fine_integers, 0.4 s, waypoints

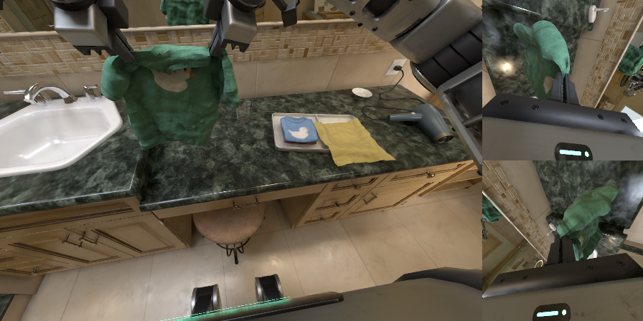R 529 -15 404, 58 36 -73, -78 -1 -63, 3. L 519 162 404, 62 3 -78, 78 -5 62, 4. Base. Head -8 50. Camera 116 -11 520, 64 -9 -77, -14 -99 0
52950,-1473,40386,-18172,15789,-2815,314,51919,16178,40433,18882,18130,6832,370,0,0,0,-1392,8730

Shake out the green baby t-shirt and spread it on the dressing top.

52974,-1542,40369,-18185,15807,-2869,94,51912,16239,40409,18868,18172,6849,0,-1,-6,-2,-1403,8752
